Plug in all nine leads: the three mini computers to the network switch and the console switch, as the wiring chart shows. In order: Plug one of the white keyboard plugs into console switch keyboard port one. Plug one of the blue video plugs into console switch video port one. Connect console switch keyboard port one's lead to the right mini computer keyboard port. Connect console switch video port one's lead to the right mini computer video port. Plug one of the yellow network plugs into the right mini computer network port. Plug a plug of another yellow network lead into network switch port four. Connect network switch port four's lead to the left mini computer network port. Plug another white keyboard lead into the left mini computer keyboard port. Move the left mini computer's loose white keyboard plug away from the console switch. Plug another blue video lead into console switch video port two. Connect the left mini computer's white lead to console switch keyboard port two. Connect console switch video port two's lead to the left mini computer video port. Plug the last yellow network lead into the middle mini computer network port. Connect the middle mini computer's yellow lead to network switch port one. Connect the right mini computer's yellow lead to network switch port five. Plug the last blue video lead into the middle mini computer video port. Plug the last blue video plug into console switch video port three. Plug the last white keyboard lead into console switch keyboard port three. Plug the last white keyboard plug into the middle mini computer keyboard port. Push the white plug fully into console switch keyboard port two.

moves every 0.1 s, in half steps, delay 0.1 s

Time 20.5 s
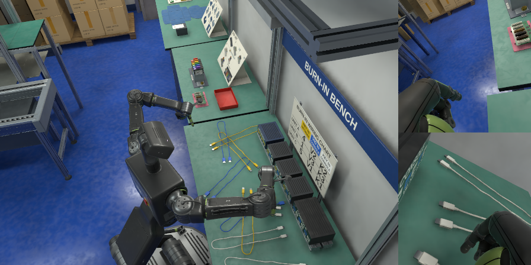C544 R562860461510599498487500401016t515525625i515568626m506544574r490540566l479539559e536783423 L453822606514598509555500416072t515512623i515394624m506457575r490460566l479461559e385762590

R512510496
R524522495
R533530494
R526530495
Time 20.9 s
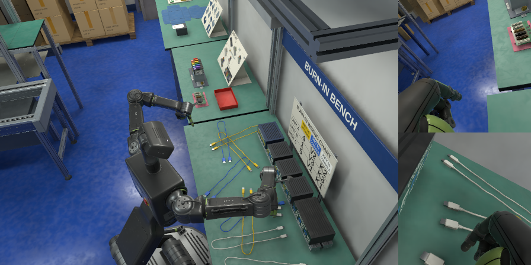C544 R565862461510599498487500401020t514522625i515571626m506544574r490540566l479539559e536785425 L453822606515598509555500416072t515512623i515394624m506457575r490460566l479461559e385762590

R512524496
R503514497
R501508498
hold
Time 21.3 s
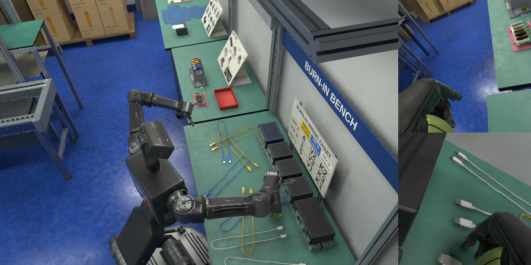C544 R569868460510599498487500401020t514522625i515571626m506544574r490540566l479539559e536789427 L453822606514598509555500416072t515512623i515394624m506457575r490460566l479461559e385762590

R498500499
Rt501500500
hold
Rt501502500i500498500
R499492497t501508499i501492499m500500499r500500499
R497484497t501515497i502485497m500500497r500500497l501500498
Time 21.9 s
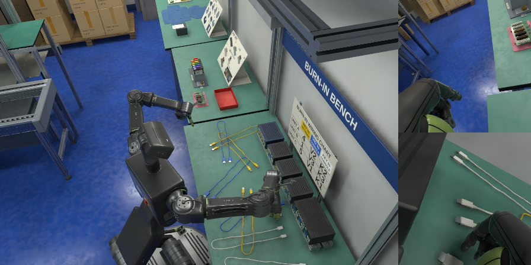C544 R569869461510599499487500401019t515523624i515571626m506544574r490540566l479539559e536789427 L453822606515598509555500416072t515512623i515394624m506457575r490460566l479461559e385762590

R496470500t500501500i500499500m500500501r499500500l501500500
R490462503i499505501r500500501l500500501
R479462504m500500502
R472468506e499476493
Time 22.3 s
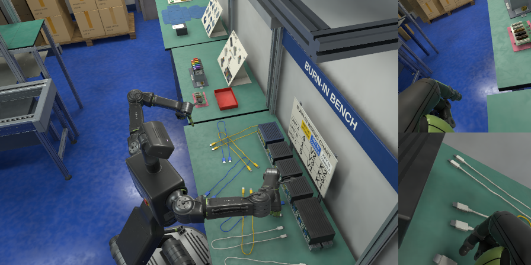C544 R568862461510599498487500401013t515527624i515566625m506543574r490540566l479539560e536785425 L453822606514598509555500416072t515512623i515394624m506457575r490460566l479461559e385762590

R476478505
R483488504500500500500t500499500
R490494503
hold
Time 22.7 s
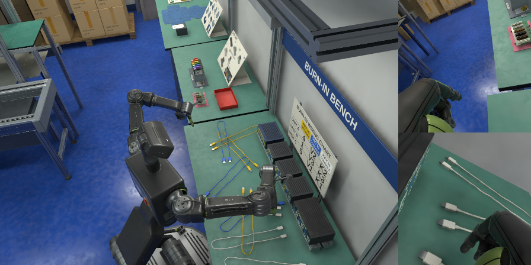C544 R563858462511599498488500401015t515526624i515568626m506543574r490540566l478539560e536782424 L453822606515598509555500416072t515512623i515394624m506457575r490460566l479461559e386762591

hold
hold
R506504496
R515512495
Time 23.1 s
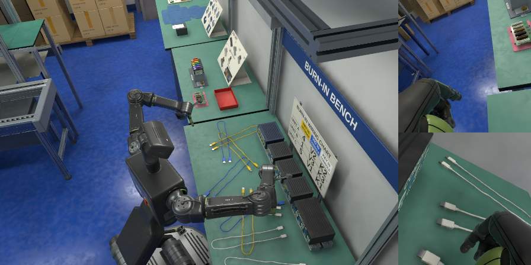C544 R564859462510599499487500401015t515525624i515568626m506543574r490540566l478539560e536783425 L453822606514598509555500416072t515512623i515394624m506457575r490460566l479461559e386762591

R526522494500498500500
R534530492
R524528495
R512520496
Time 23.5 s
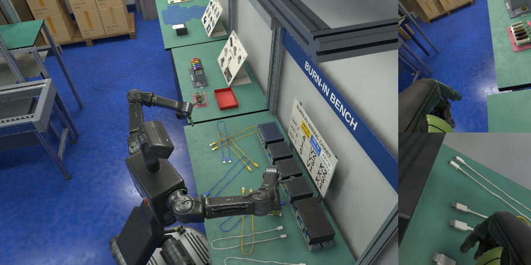C544 R570865461510599498488500401015t515525624i515568626m506543574r490540566l478539560e536786427 L453822606514598509555500416072t515512623i515394624m506457575r490460566l479461559e386762591

R503516497
R499516497
R498512499
R498506499
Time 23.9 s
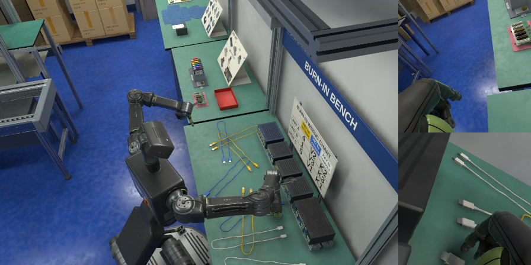C544 R570868461510599499488500401015t515525624i515568626m506543574r490540566l478539560e536788428 L453822606515598509555500416072t515512623i515394624m506457575r490460566l479461559e385762590

hold
hold
R499500497t500505500i500494500
R499502497500498500500
Ri500494500
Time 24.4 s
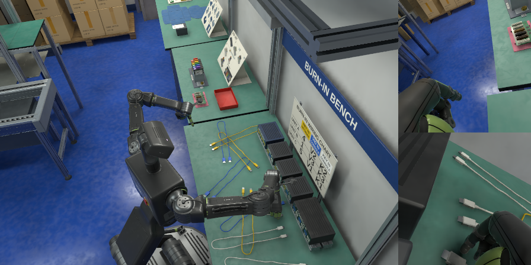C544 R570869462510599499489500401012t515527625i515565626m506543574r490540566l478539560e536788428 L453822606515598509555500416072t515512623i515394624m506457575r490460566l479461559e385762591

Rt500506500i501493500
Ri501493500
Rt500506500i501493500
R499504497i501492499
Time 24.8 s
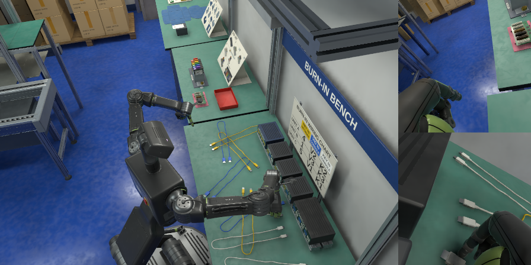C544 R570868461510599499489500401006t515531625i516559627m506543574r490540566l478539560e536788428 L452822606515598509555500416072t515512623i515394624m506457575r490460566l479461559e386762591

Rt500506498i501492497l500500499
Rt501512496i502487495m500500497r500500497l501500497
Rt501517494i503484493
Rt502516495i503485494m500500497r500500497
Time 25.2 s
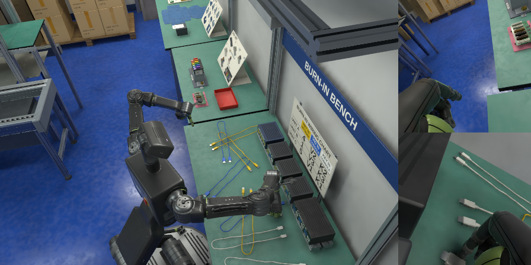C544 R570869461510599499489500401004t515531625i516557626m506544573r490540565l479539558e536789428 L453822606515598509555500416072t515512623i515394624m506457575r490460566l479461559e386762591

Rm500500497r500500497l501500497
Rm500500497
hold
R499502497m500500497r500500497l500500498
R499496497
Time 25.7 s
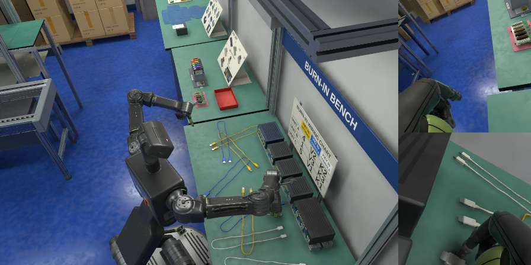C544 R570869462510599499489500401004t515532624i517557626m506544569r491540561l480539555e536789428 L452822606515598509555500416072t515512623i515394624m506457575r490460566l479461559e386762591

R499486497
R499464497502498501500m500500497r499501498l500501498
R498444495501494503500
R489424485500486504500
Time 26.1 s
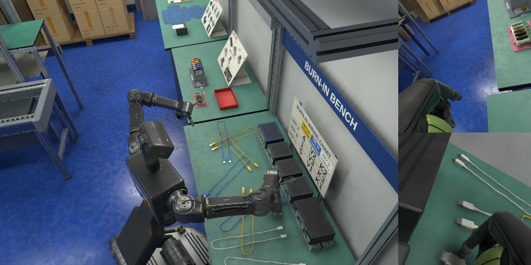C544 R570864461510600499490500400004t515532624i517557626m507544565r490540558l479540552e536785425 L453822606514598509555500416072t515512623i515394624m506457575r490460566l479461559e385762591

R476418469500478506500m500501498r500501499l500501499
R458436444499476508500
R450466427499478508500
R475494444500484506500r500501499l500501499
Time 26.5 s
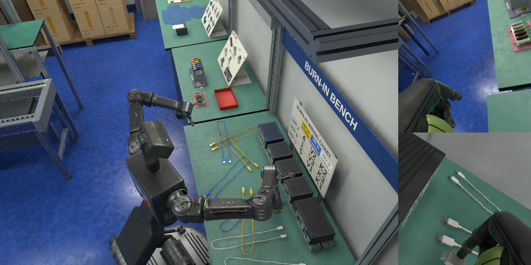C544 R563849453506600500506500400004t515532624i517557626m507545563r490541557l478541551e534776409 L453822606515598509555500416072t515512623i515394624m506457575r490460566l479461559e385762591

R509514473498492504500
R520518493
R515512500
R506504500
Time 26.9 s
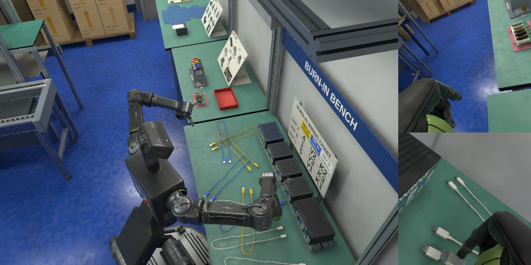C544 R564852447503600500512499401004t515532624i517557626m507545563r490542556l478542550e534778407 L453822606514599509555500416072t515512623i515394624m506457575r490460566l479461559e386762591

hold
hold
hold
hold
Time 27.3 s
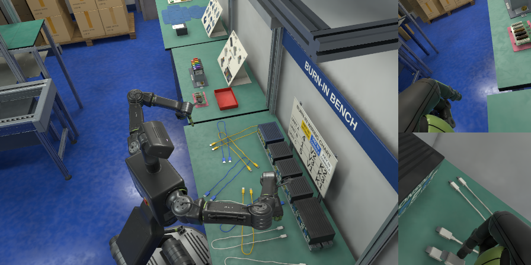C544 R565852447503600500512499401004t515532624i517557626m507545563r490542556l478542550e534778407 L453822606515598510555500416072t515512623i515394624m506457575r490460566l479461559e385762591

hold
hold
hold
Rt503516495r500501500
hold
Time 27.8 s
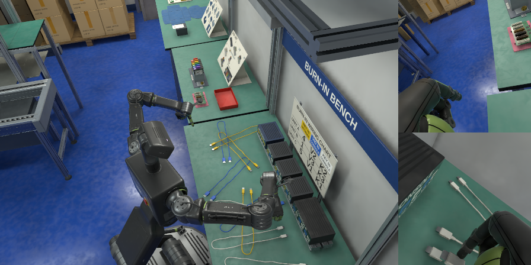C544 R565852447503600500512499401004t515532624i517557626m507545563r490542556l478542550e534778407 L453822606514598509555500416072t515512623i515394624m506457575r490460566l479461559e386762591

hold
hold
R506498500
R514498502500498500500
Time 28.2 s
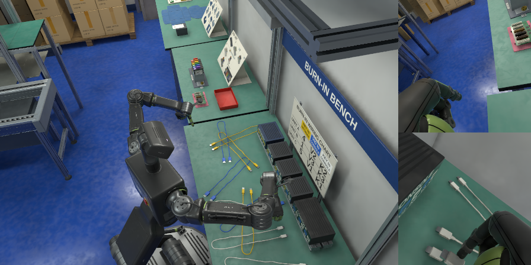C544 R565852447503600500512499401004t517532624i517557626m507545563r490543556l478542550e534778407 L453822606514598510555500416072t515512623i515394624m506457575r490460566l479461559e386762591

R524498504
R534498506
R540496508500498500500
R543496507
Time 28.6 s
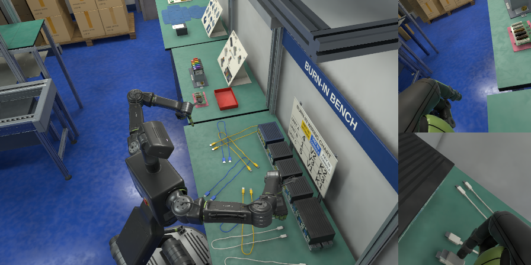C544 R572852449503600500513499401004t517532624i517557626m507545563r490543556l478542550e535778412 L453822606514598510555500416072t515512623i515394624m506457575r490460566l479461559e386762591

R543498507e502498527
R540498508501498498500
R533496505
R523496503
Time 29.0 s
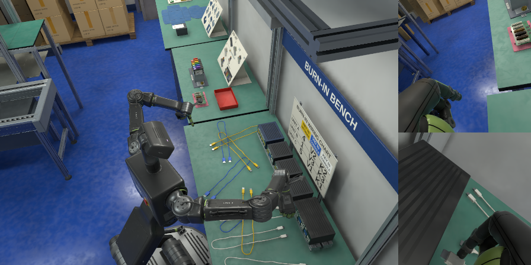C544 R580852451503600500514499401004t517532624i517557626m507545563r490543556l478542550e535778416 L453822606514598510555500416072t515512623i515394624m506457575r490460566l479461559e385762590

R514498502
R511498500
R507498499
R506498500
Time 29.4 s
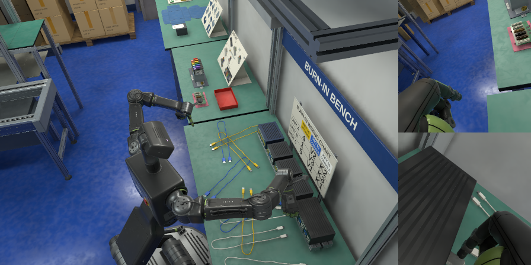C544 R584852451503600500514499401004t516532624i517557626m507545563r490543556l478542550e535779419 L453822606515598510555500416072t515512623i515394624m506457575r490460566l479461559e385762590

R504498500
R504498500
hold
R504498500
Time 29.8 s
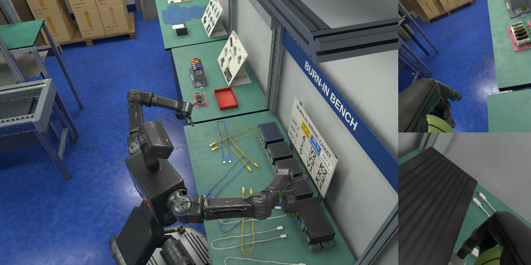C544 R584852451503600500514499401004t515532624i517558626m507545563r490543556l478542550e535780419 L452822606515598509555500416072t515512623i515394624m506457575r490460566l479461559e386762590

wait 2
R501498498
R499498497501498498500
R493498497
R487498495502498501500
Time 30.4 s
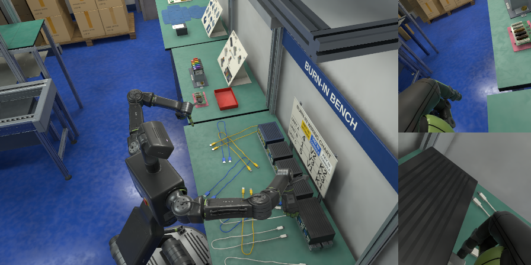C544 R584852451504600500515499401004t516532624i517558626m507545563r490543556l478542550e535779419 L453822606514598509555500416072t515512623i515394624m506457575r490460566l479461559e386762590

R485498494502496501500
R484496496
R486496497500498500500
R491498496
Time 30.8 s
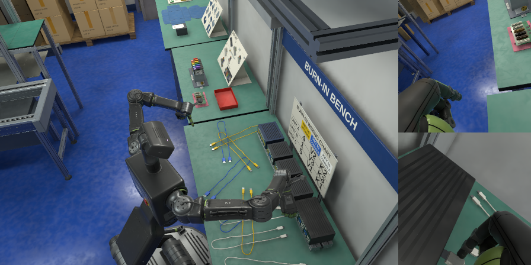C544 R581852451503600501517500401004t517532624i517558626m507545563r490543556l478542550e535779416 L453822606514598510555500416072t515512623i515394624m506457575r490460566l479461559e385762590

hold
hold
hold
R502500501499502497500
R506500502500502496500
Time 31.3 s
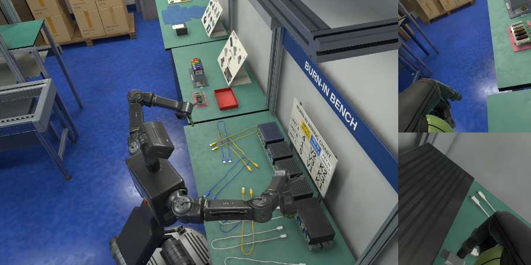C544 R581852450503600500517500401004t517532624i517558626m507545563r490543556l478542550e535779416 L453822606514598509555500416072t515512623i515394624m506457575r490460566l479461559e385762590

R507498503
R508498501
R508498501501500498500
R506498500
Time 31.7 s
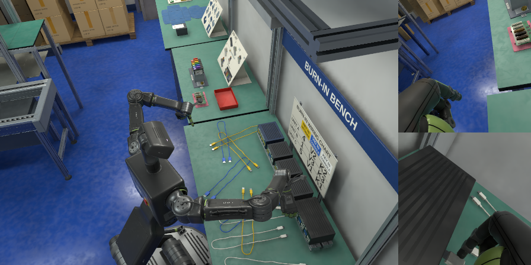C544 R583852451505600500516499401004t517532624i517558626m507545563r490543556l478542550e535779417 L453822606514598509555500416072t515512623i515394624m506457575r490460566l479461559e385762590

R506498500
R506498500
R504498500
R504498500
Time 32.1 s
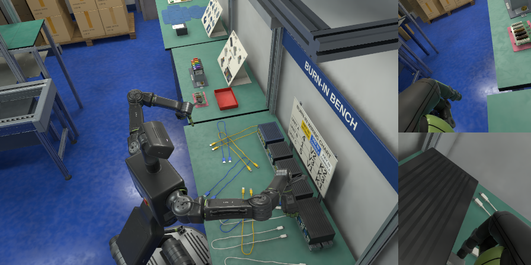C544 R584852451506600500516499401004t516532624i517558626m507545563r490543556l478542550e535779418 L453822606515598510555500416072t515512623i515394624m506457575r490460566l479461559e385762590

hold
hold
hold
Rt504524491i503478490l500500501
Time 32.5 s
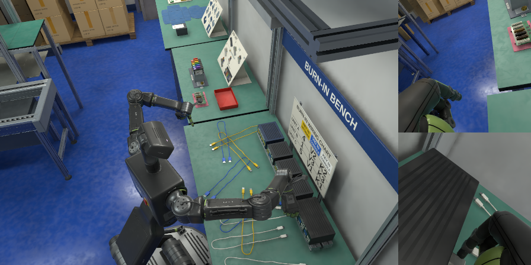C544 R584852451505600500516499401004t516532624i517558626m507545563r490543556l478542550e535779418 L453822606515598509555500416072t515512623i515394624m506457575r490460566l479461559e386762590

R503496499501502498500t505532486i505470485
R504496500i505469484
R507498503501504498500
R510498502499504497500t506532486
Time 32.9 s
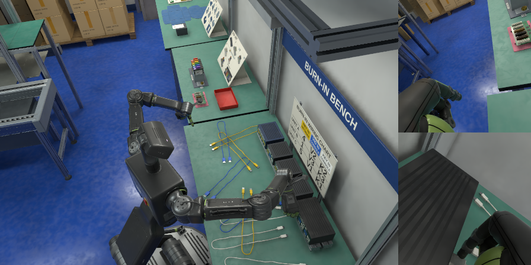C544 R585852451506600500514499401003t514533624i516558626m507545563r490543556l478542551e535780419 L453822606515598510555500416072t515512623i515394624m506457575r490460566l479461559e386762590

R512498503500504496500
R512498503502504496500
R512498503502504496500
R512500503502506496500
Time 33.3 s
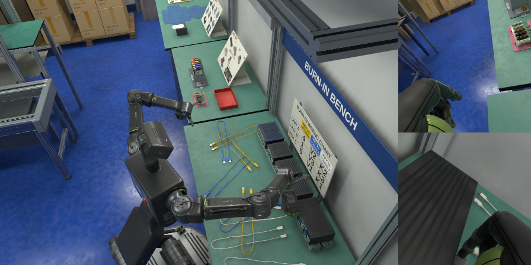C544 R586852452507600499511499401002t512534624i516558626m507545563r490543556l478542551e536780421 L452822606515598509555500416072t515512623i515394624m506457575r490460566l479461559e386762590

R514500503t510530486
R513500505502504496500
R511500505502504496500
R511500505
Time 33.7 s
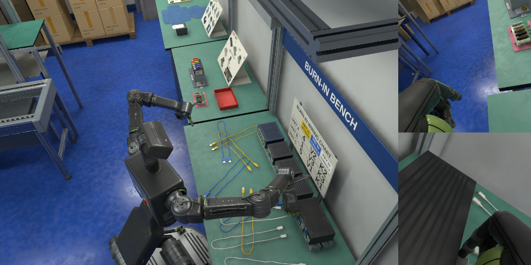C544 R586852452508600499507498400002t511535623i516559626m507545563r490543556l478542551e536781422 L452822606515598510555500416072t515512623i515394624m506457575r490460566l479461559e386762590

hold
Rt513529487
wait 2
R511500505502502496500t514531485i508465481
R511500505502506494500
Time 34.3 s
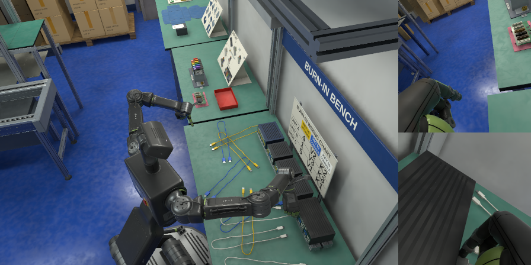C544 R586852452508600499507498400002t511535623i516559626m507545563r490543556l478542551e536781422 L452822606515598510555500416072t515512623i515394624m506457575r490460566l479461559e386762590

R513500505502506494500
R510500502502506496500i508466482
R510498502
R510498502502502496500
